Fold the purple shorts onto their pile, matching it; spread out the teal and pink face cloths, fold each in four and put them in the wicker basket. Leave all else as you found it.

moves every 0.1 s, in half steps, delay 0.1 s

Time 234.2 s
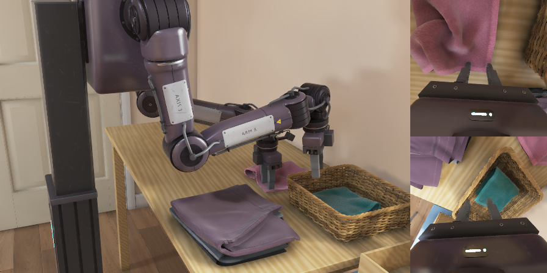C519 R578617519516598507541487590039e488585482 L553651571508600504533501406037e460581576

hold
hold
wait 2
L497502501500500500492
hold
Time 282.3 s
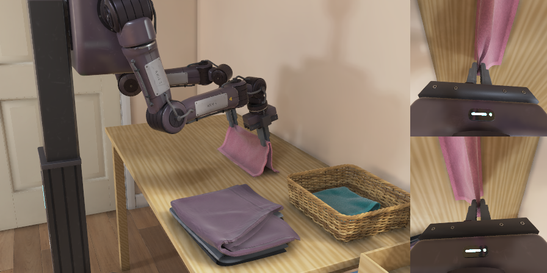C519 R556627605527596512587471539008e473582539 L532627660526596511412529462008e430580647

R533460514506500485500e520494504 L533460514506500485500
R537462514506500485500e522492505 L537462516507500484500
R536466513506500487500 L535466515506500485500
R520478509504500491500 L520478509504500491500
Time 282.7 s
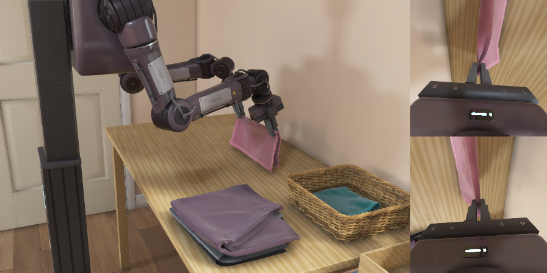C519 R564618608537592516584460537007e476581539 L539618663537592516416540463008e431579651

R504492502
hold
hold
L498498499
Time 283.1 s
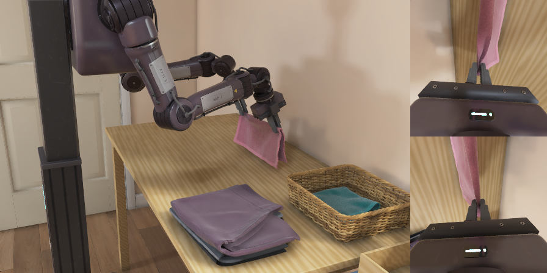C519 R565616609539590517583457537007e478580539 L541617664539591517417542464008e432578653

hold
R500500500 L500500500
R500500500 L502500501
R499500497
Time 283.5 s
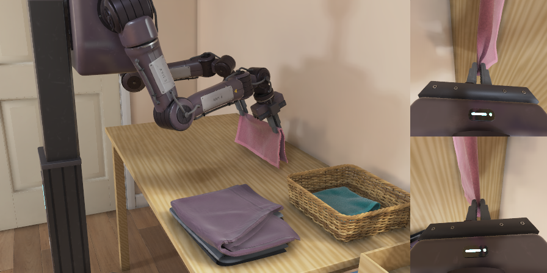C519 R565617609539590517583457537007e478580539 L541617664539591517417542464008e432578653

hold
hold
hold
hold
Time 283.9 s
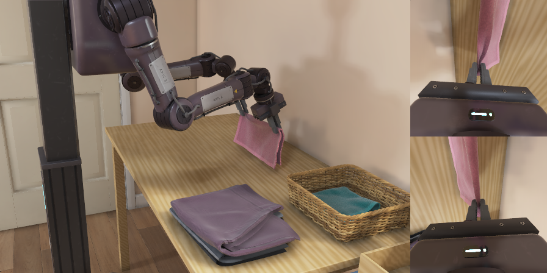C519 R565617609539590517583457537007e478580539 L542617665539591517417542464008e432578653

hold
R498498499
hold
hold
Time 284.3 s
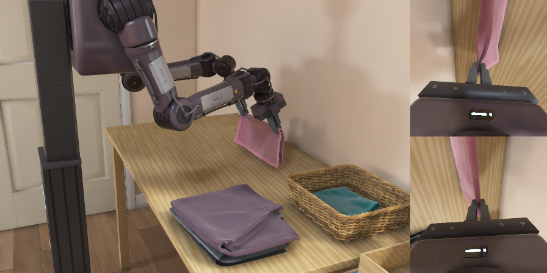C519 R565617609539590517583457537007e478580539 L542617665539591517417542464008e432578653

hold
hold
hold
hold
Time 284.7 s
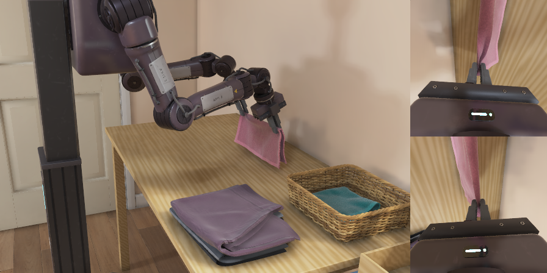C519 R565617609539590517583457537007e478580539 L542617665539591517417542464008e432578653

hold
hold
hold
hold
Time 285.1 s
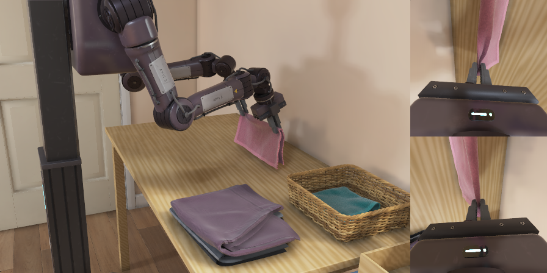C519 R565617609539590517583457537007e478580539 L542617665539591517417542464008e432578653

hold
hold
hold
hold
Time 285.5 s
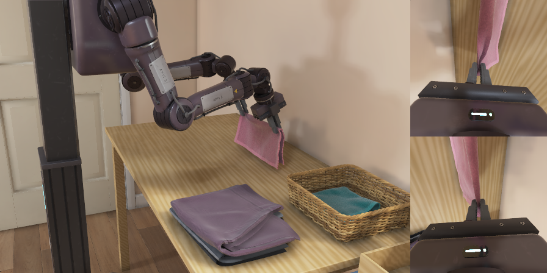C519 R565617609539590517583457537007e478580539 L542617665539591517417542464008e432578653

hold
hold
hold
hold
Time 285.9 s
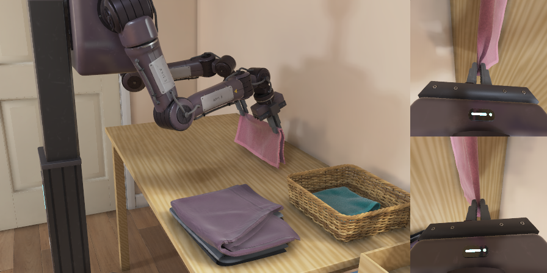C519 R565617609539590517583457537007e478580539 L542617665539591517417542464008e432578653

hold
hold
hold
hold
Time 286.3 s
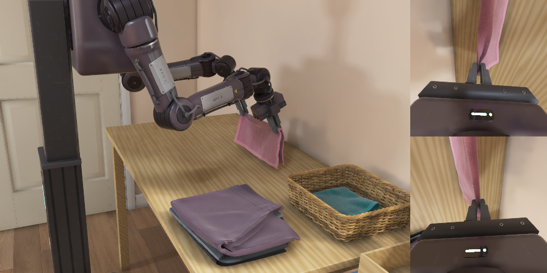C519 R565617609539590517583457537007e478580539 L542617665539591517417542464008e432578653

hold
hold
hold
hold
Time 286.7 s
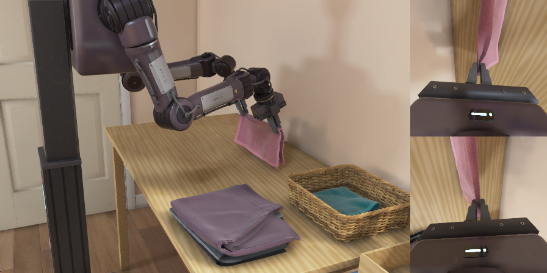C519 R565617609539590517583457537007e478580539 L542617665539591517417542464008e432578653

hold
hold
hold
hold
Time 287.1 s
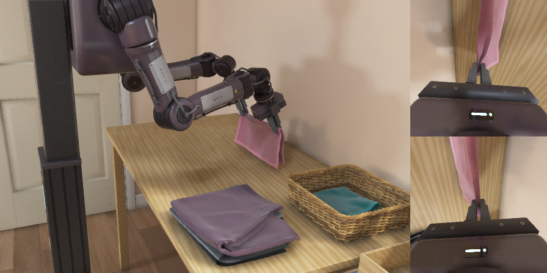C519 R565617609539590517583457537007e478580539 L542617665539591517417542464008e432578653

hold
hold
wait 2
R487508494 L487506494
R478516490 L476516490501500498500
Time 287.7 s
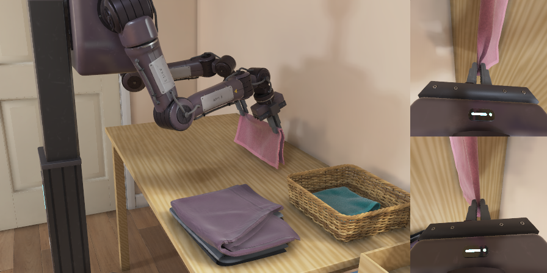C519 R565617609539590517583457537007e478580539 L542617665539591517417542464008e432578653

R471518485501500498500 L471518485502500496500
R470514485502500496500 L471516487
R469514486502500496500 L469514486502500496500
R469514486502500496500 L469512486502500495500e464508506
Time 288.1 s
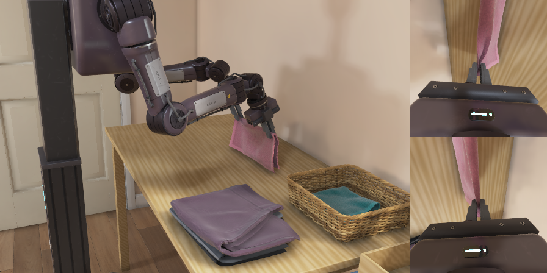C519 R559621606541590518582456537007e473583534 L536621662540590517418544464008e426579654

R466512483502500496500 L465510485
R464510482502500496500 L463510484502500496500
R463510484502500496500 L463510484502500495500
R463514484502500496500 L463514484502500495500
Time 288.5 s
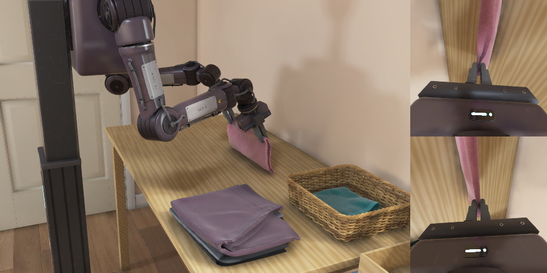C519 R552624603543588519580453536007e468584527 L528624658543588519419547465008e417581656

R462518483502500495500 L463518486503500493500
R460522482505500493500 L462522483503500493500
R462526481504502491500 L462526483503500493500
R466528483504500491500 L465526485504500491500
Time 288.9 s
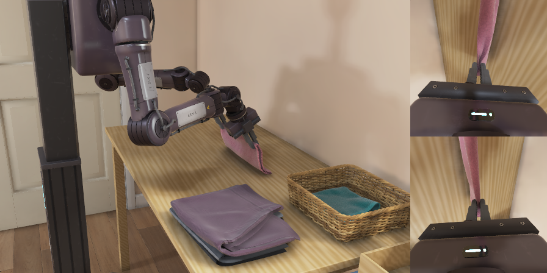C519 R544628600547586521578448535007e463585518 L520628655547586520422552466008e407579662

R470526485503500493500 L469526486504500491500
R471526487502500495500 L471526487503500493500
R473526488502500495500e485496480 L473524488504500495500
R473526486503500493500 L473524488505500493500
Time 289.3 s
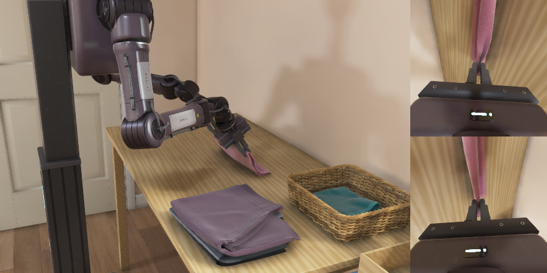C519 R537635597552582523575443533007e461583509 L513635652552582522425557467008e401574671

R475524487503500493500 L474526489503500493500
R477524488502500495500 L476524490503500493500
R476524490502500495500 L478524490503500493500
R478526490503500493500 L478524490503500493500
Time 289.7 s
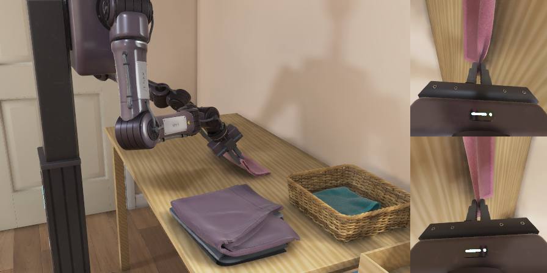C519 R532640594556579525573439532007e458582505 L508640650556579525428561468008e400571675

R482524490503500493500 L480524491502500495500
R482524490502500495490 L482524492502500495500
R484524493502500495500 L484524491503500493500
R487522494502500495500 L487522494503500493500
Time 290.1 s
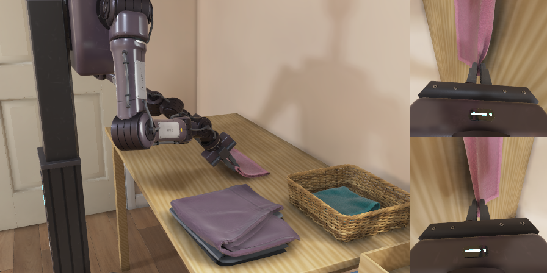C519 R528646592559576527569435531006e456582502 L504646648560576526430565469008e399571675

R491514496502500496500 L493512497
hold
hold
hold
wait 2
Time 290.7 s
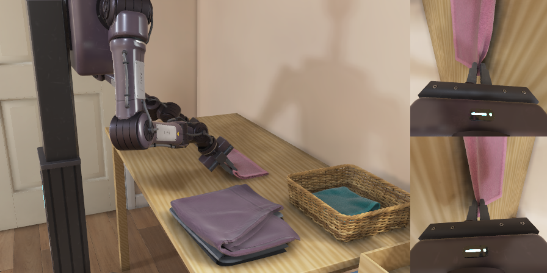C519 R526649592561574527568433530005e455582502 L503648647561574526432567470008e399572674

R499498497500500500519 L498500499500500500516
hold
L498498499
hold
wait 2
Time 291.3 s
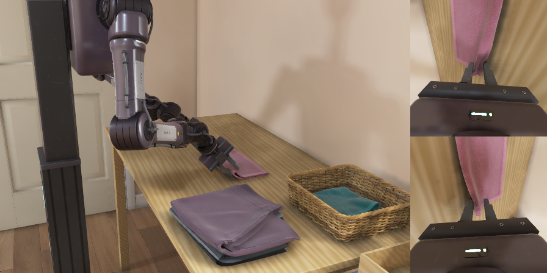C519 R527649592561575527568433530024e455582502 L503648647561575526432567470024e399572674

R495498498 L495500496
R487498494499500502500 L488500493499500502500
R478500490498500505500 L477498488498500505500
R469500486498500505500 L467498486498500505500
R465498485498500505500 L465498485498500505500
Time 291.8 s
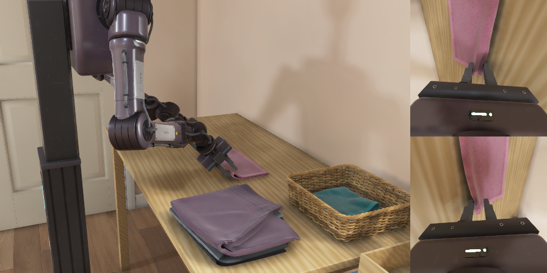C519 R524649591559576527569435531024e454581500 L500649646560576526430565469024e398571674

R467498486498500505500 L467500486499500506500
R474494489497502507503 L475494487497500507503
R482486492496500509500 L482486492495498511500
R488476493495500511506 L487476494495500511506
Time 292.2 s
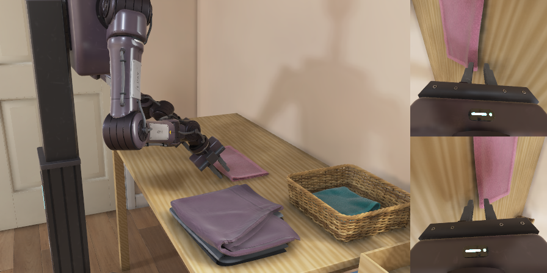C519 R517648588556579525573439532024e451580498 L493648643556579524427561468024e395570675

R492466494494500513500 L492466494495500511500
R496462498494500515511 L497462497494500513511
R502464501494500515500 L503464499493500516500
R509466504494500515505 L510464502493500516506
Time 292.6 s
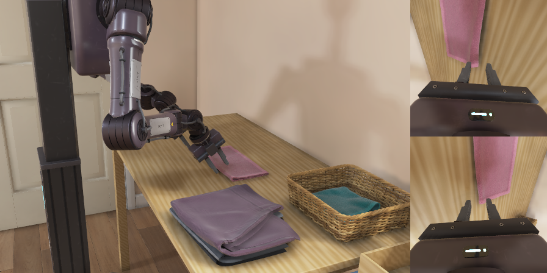C519 R515642587548585521578448534035e452580497 L492642642548585521422553466035e392569676

R515466506493500516500 L515464505493500516500
R513472506494500513500 L512474507494500513500
R508486501498500505500
hold
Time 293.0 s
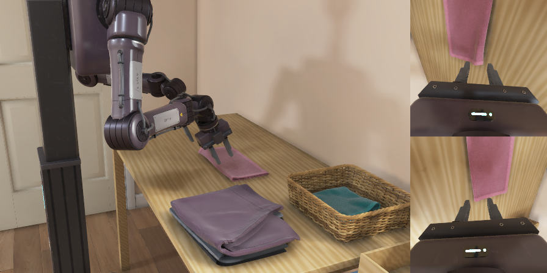C519 R518635588538591517583459537040e452582502 L495635644538591516417541463041e389576663

L498498499
hold
hold
R499498508495488502503 L497490507
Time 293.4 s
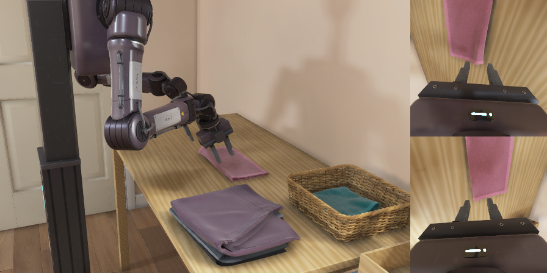C519 R519635588537591517583459537040e452582503 L495634644538591516417541463041e389576663

R502498516489476504504 L495482517499500502500
R505498519489472504500 L493480521
R505500519489472504506 L493480521
R503498519490472502500 L492480518
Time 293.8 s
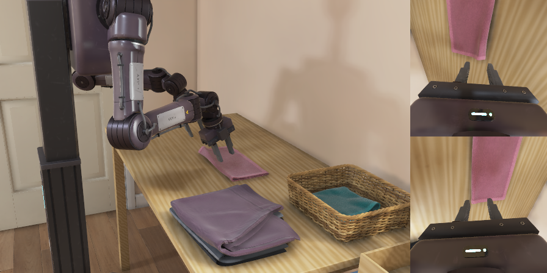C519 R519634592532593516577464553041e452583507 L494631648537592516416540463041e387578659

R503498519488472501500 L492480518499500502500
R503498519488472503500 L494480519
R504498521489474504505 L495480517
R504498521489474504500 L495478517
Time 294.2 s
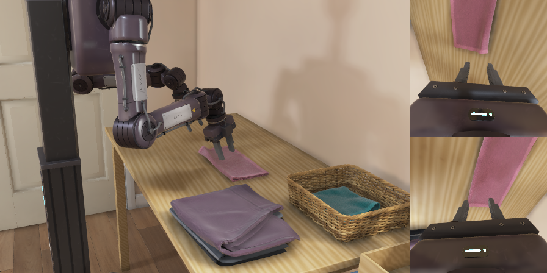C519 R520634597526595514564472571051e455585513 L492627652536592515416539463041e385580651

R502500520489472504500 L492478518499500502500
R502500520489472504500 L492480518
R505498519489472504504 L495480515
R505498519489472504500 L495480515
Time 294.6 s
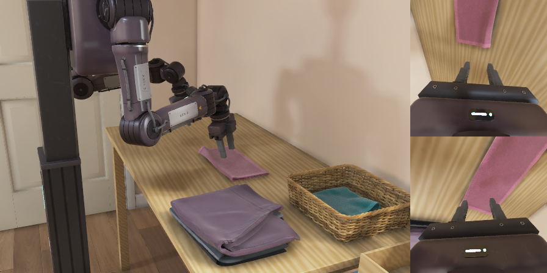C519 R521635602521597511548480586055e458586521 L491622657535592515415538463041e385582641

R504498521490472502500 L493480516501500503500
R503500523492472503500 L493480516
R503500523494472504504 L494478515
R504502521496472505500 L494478515
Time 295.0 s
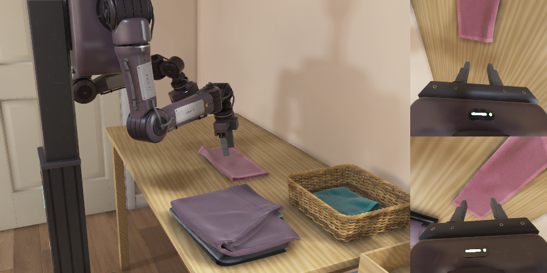C519 R523635607516598508528488595059e461586528 L490618660534593515415537463041e389584632

R504504521496472505500 L494480515
R503504523496472505500 L494480515
R505506524494472504504 L494478515
R505508524493472506500 L494478515
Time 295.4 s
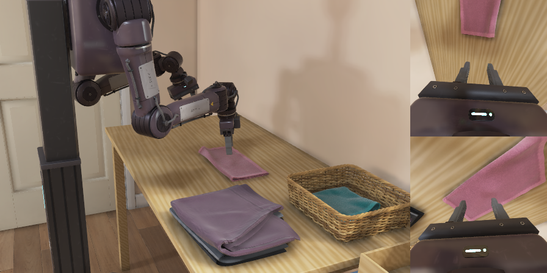C519 R524636612511599507508492599063e463585535 L489614664534593515415538463041e394585623

R504508521496474505500 L494482513
R501504513498484504500 L495490507
L497494501e493500501
Le479500508
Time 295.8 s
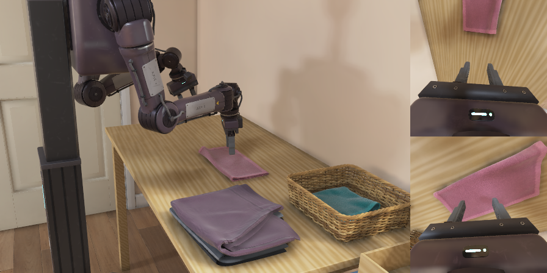C519 R525638616506600505492496600063e467583542 L488611667534593515415537463041e399585616

R499498497501500498500 Le478498510
Le482498512
R501500503500496500503 L500498500e485498509
R501504512497486503500 L497490507e502500496
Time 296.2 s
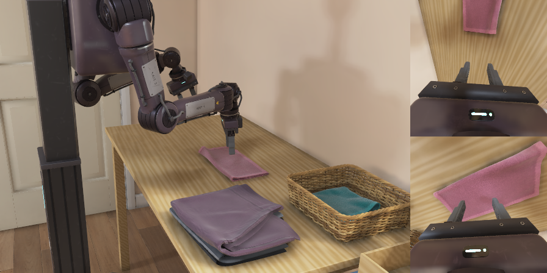C519 R525637616507600505492496600063e467583542 L488611667534593515415537463041e395584618

R504510521496476505505 L493482512
R505512524496470505500 L494478513
R504510521496474505500 L496482509
R501504512497486501500 L496490505e505500498
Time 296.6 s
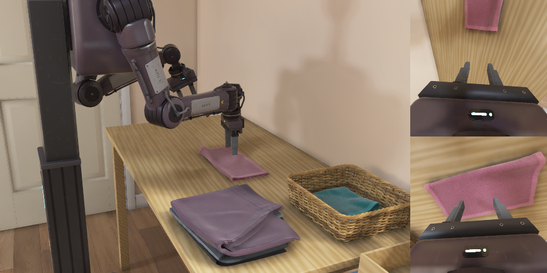C519 R526640621503600503474498596068e471581547 L487607669534593515415537463041e397584615

R499500502500496500500 Le492500509
L497498497500500500500e485502515
Le486502518
R498498499
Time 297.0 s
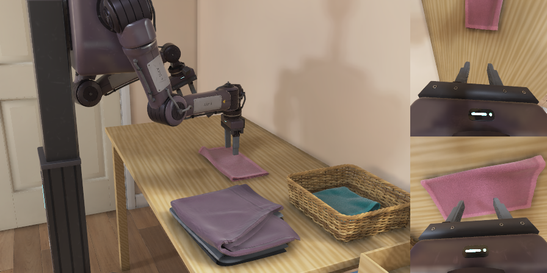C519 R526640622502600502470499595068e472580549 L487607670534593515415537463041e396584616

hold
hold
R501502503499494502503 L497494501
R503506514497482503500e527484523 L495486507
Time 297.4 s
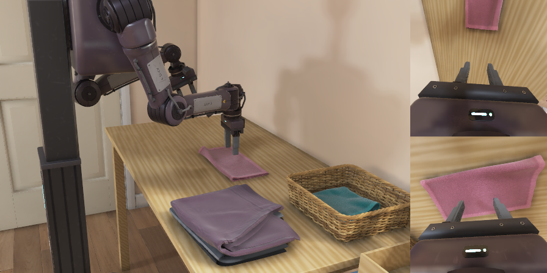C519 R526641622502600502469499595068e472580549 L487607670534593515415537463041e395584617

R501508518497480503500e533480525 L494484508
R500504509
R500500500500498500503
hold
